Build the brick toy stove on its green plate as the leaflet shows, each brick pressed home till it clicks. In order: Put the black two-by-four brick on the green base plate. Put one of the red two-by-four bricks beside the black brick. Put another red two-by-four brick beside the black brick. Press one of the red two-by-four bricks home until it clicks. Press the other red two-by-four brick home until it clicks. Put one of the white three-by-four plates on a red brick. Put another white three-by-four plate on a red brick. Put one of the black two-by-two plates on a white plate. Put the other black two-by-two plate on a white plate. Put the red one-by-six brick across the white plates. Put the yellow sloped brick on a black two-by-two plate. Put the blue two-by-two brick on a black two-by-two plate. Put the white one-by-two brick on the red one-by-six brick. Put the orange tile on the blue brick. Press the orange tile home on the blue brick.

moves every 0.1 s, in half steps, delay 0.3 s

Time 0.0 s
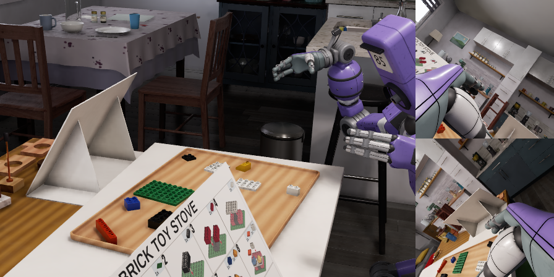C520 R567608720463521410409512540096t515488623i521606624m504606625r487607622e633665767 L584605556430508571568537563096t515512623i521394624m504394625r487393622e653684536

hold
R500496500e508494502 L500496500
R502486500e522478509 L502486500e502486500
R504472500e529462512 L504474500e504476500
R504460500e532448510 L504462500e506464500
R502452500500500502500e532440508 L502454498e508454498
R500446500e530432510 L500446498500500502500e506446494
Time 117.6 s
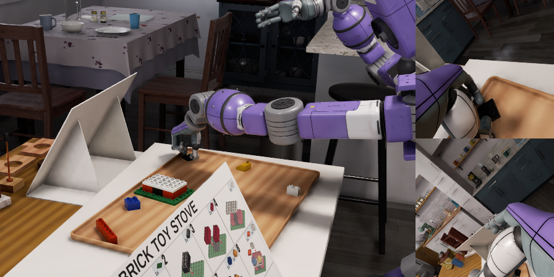C520 R550565708447520418418512556096t515488623i521606624m504606625r487607622e644610744 L488667681500600501559500419011t517472606i518434607m506457574r490460566e548612604

Li500505500
L502504498t500499500i500502500
Lt500500499i500503499m500500499r500500499
L500504498t501496497i501506496m500500497r500500497
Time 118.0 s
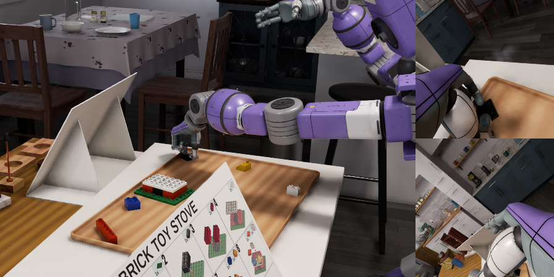C520 R550565708447520418418512556096t515488623i521606624m504606625r487607622e644610744 L488667681500600501559500419007t517468606i518436608m506457574r490460566e548612604

L500500498t501493496i502509495
L500492498m500500497r500500497
L500480500t501491496m500500497r500500497
L500470500m500500497
L500470500t500492497i501508497m500500497r500500497
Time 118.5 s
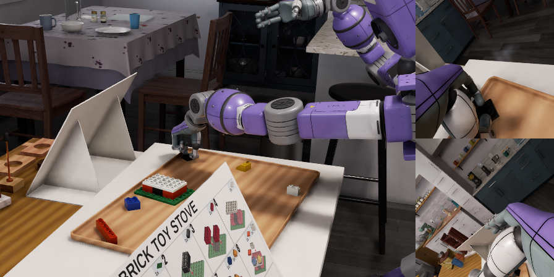C520 R550565708447520418418512556096t515488623i521606624m504606625r487607622e644610744 L488667681500600500559500419007t518469606i518437607m506457572r490460564e548612604

L500476500t500495498i501505499m500500497
L500488500t500496498i501504499m500500497r500499497
Lm500500497
Lm500499498r500499498
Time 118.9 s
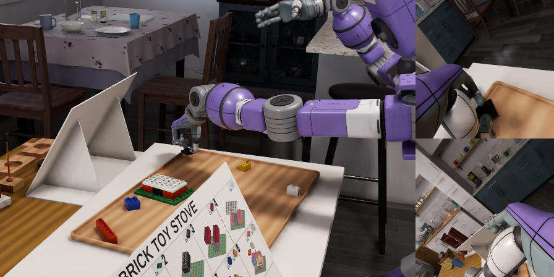C520 R550565708447520418418512556096t515488623i521606624m504606625r487607622e644610744 L488661681500600500559500419007t518469606i518437607m506457568r490460561e547609603

Lm500499498r500499499
L500498498
L496490492
L491482479500496500500e489486475
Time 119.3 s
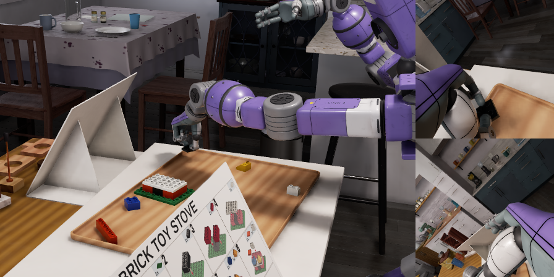C520 R550565708447520418418512556096t515488623i521606624m504606625r487607622e644610744 L488660681501600500559500419007t518469606i518437608m506456565r490459558e547608602

L486478461502494500500e483484453
L481478443502490500500
L474480426502488500500
L471484418500486500500
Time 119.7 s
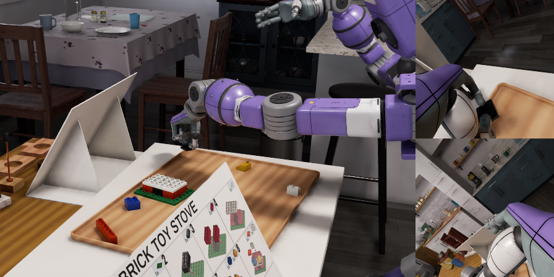C520 R550565708447520418418512556096t515488623i521606624m504606625r487607622e644610744 L487658679500600500560500420008t518469606i518437608m506456563r490458557e546607600

L469486412500484502500
L471488412502486502500
L469492410502486500500e498494430
L469494414502486500500e499492440
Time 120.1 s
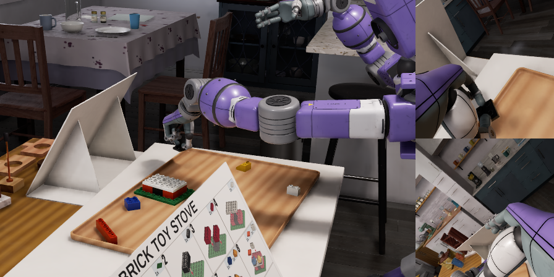C520 R550565708447520418418512556096t515488623i521606624m504606625r487607622e644610744 L481653663500600501567501426008t518469606i518437608m506456563r490458557e542605585

L467496412502484500500e503496440
L469500412500484500500e507498444
L469504412500486500500
L471510414500486500500
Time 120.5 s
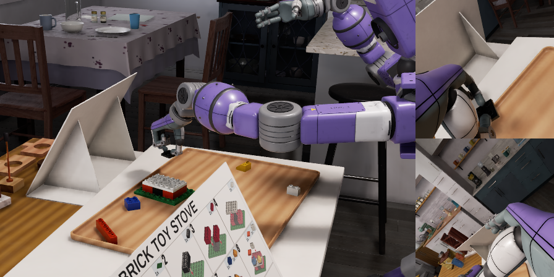C520 R550565708447520418418512556096t515488623i521606624m504606625r487607622e644610744 L474651644498600503575503434008t518469606i518437608m506456563r490458557e541604569

L478520435500488502500
L483524453500492502500
L491522477
L498514494
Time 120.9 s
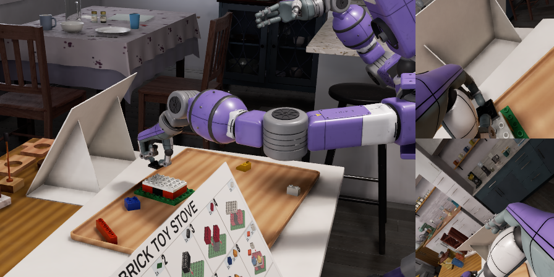C520 R550565708447520418418512556096t515488623i521606624m504606625r487607622e644610744 L468652625498600503582503442008t518469606i518437608m506456563r490458557e542605558

L500508500
hold
hold
hold
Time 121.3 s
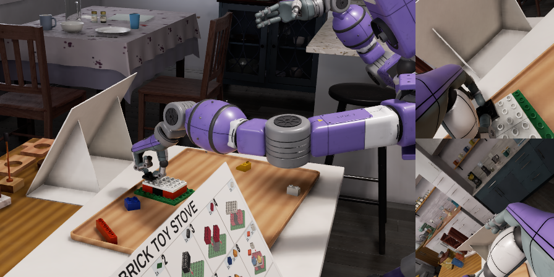C520 R549565708447520418418512556096t515488623i521606624m504606625r487607622e644610744 L465656619497600503584504445008t518469606i518437608m506456563r490458557e543607555

L502502502502498500500
L502504502
L500506500
L500506500
L500506500
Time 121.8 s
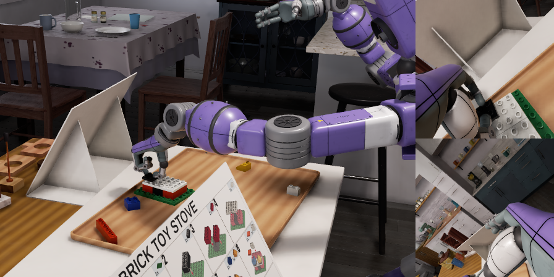C520 R550565708447520418418512556096t515488623i521606624m504606625r487607622e644610744 L465657619497600504584504446008t518469606i518437608m506456563r490458557e543607555

L500508500
Lt501496499i501506497r500499499
Lt501495499i501507497
Lt501494498i501508496
Lt501492497
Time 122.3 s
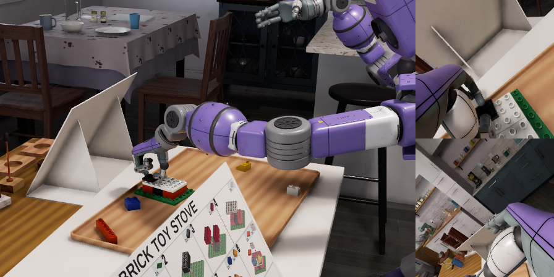C520 R550565708447520418418512556096t515488623i521606624m504606625r487607622e644610744 L466658619497600504584505446008t518469606i518437608m506456563r490458557e544608555

Lt501491497i501509496
L500502498m500499499
L500498498
L500496498498498500500i502510495
L500498498
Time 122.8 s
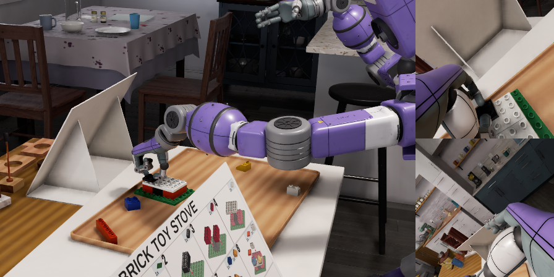C520 R550565708447520418418512556096t515488623i521606624m504606625r487607622e644610744 L466658619497600504584505446008t518469606i518437608m506456563r490457556e544608555

L500502498
L500504500
L500506500
L500506500
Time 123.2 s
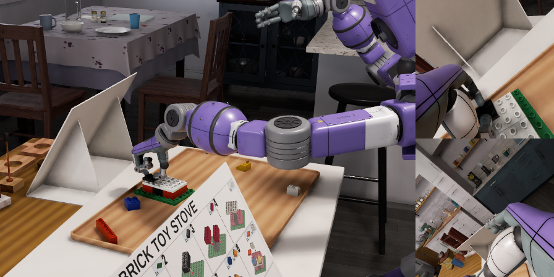C520 R550565708447520418418512556096t515488623i521606624m504606625r487607622e644610744 L466657619497600503585504447008t518469607i518437608m506455562r490457556e544608554

L500506500
hold
hold
L500510500
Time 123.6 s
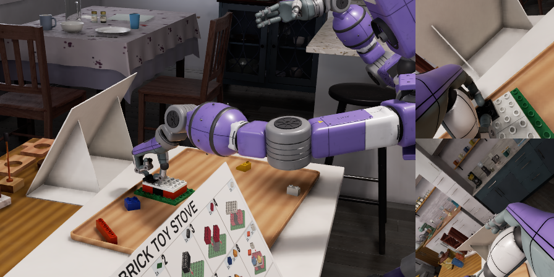C520 R550565708447520418418512556096t515488623i521606624m504606625r487607622e644610744 L466658619497600503585505447008t518469607i518437608m506455562r490457556e544608554

L500514500
L502518498
L502520498
L502520498
L502522498
hold
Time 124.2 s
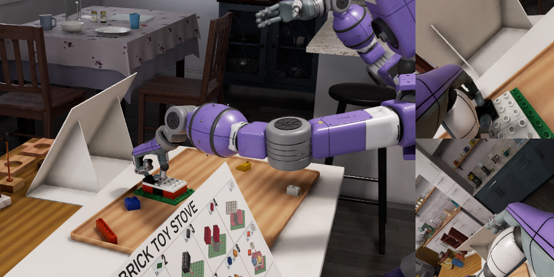C520 R550565708447520418418512556096t515488623i521606624m504606625r487607622e644610744 L466659619496600504584505447008t518469606i518437607m506455562r490457556e544609554

hold
Lt501495499i501505499
Lt500500501i500501500
Lt500501500i500499500
L502520498t500502500i500498500
Lt500504501i500498500
Lt500505502i500497501
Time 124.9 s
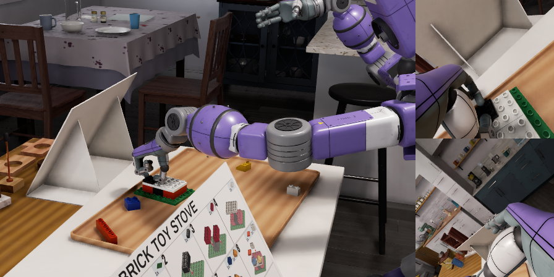C520 R550565708447520418418512556096t515488623i521606624m504606625r487607622e644610744 L466659619496600504585505447008t518469605i518437607m506455562r490457556e544609554

Lt499507503i499495502
Lt499507503i499494502
Lt500507503i499494502
Lt500506503i499494502
